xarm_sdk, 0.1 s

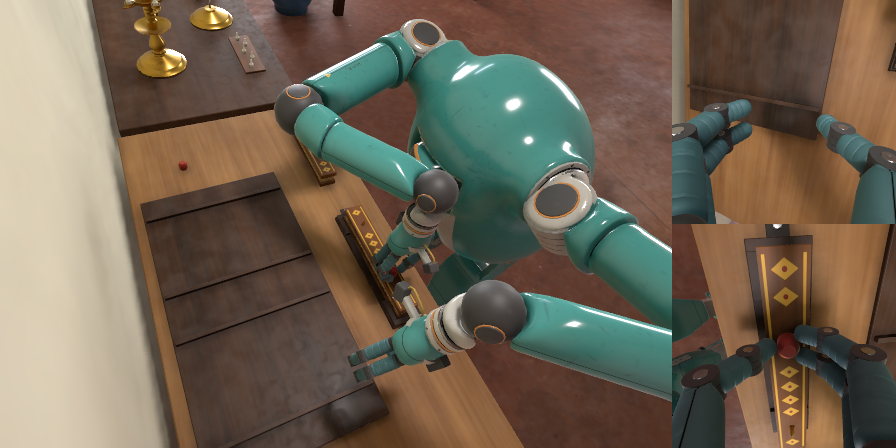R 282 129 69, 7 1 -100, 100 -2 7, 16, tips 0 -15 143, 12 17 146, -12 18 146. L 428 295 149, 35 -22 -91, -94 -8 -34, 58, tips 0 38 145, 12 -37 146, -12 -37 146. Base. Camera 644 445 793, -33 -51 -80, -91 41 11
right.set_servo_cartesian([281.7, 129.4, 69.3, 176.2, -0.5, 88.8])
right.set_gripper_position(106)
right.move_thumb(0.0, -15.5, 143.3)
right.move_index(11.5, 17.3, 145.7)
right.move_middle(-11.5, 17.6, 145.6)
left.set_servo_cartesian([428.0, 295.2, 149.2, -159.8, -13.8, -90.1])
left.set_gripper_position(394)
left.move_thumb(0.0, 38.5, 145.4)
left.move_index(11.5, -37.0, 146.3)
left.move_middle(-11.5, -37.3, 146.4)
base.move(0.0, 0.0, 0.0)

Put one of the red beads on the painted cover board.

right.set_gripper_position(134)
right.move_thumb(0.0, -19.4, 144.3)
right.move_index(11.5, 19.3, 145.7)
right.move_middle(-11.5, 19.6, 145.6)
left.set_servo_cartesian([428.1, 295.2, 149.1, -159.8, -13.8, -90.1])
left.set_gripper_position(396)
left.move_thumb(0.0, 38.7, 145.4)
left.move_index(11.5, -36.6, 146.3)
left.move_middle(-11.5, -37.6, 146.4)
base.move(0.0, -0.1, 0.0)
